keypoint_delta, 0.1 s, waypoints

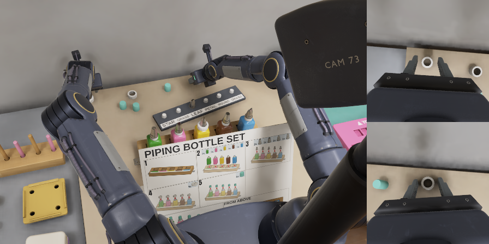R 109 933 973, -27 79 55, 90 0 44, 52. L -300 904 857, -14 87 48, 96 0 28, 52. Base. Camera 951, 4 78 63, 100 -5 0

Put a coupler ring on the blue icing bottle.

R500499500536500517464501482 L500500500 B501500500
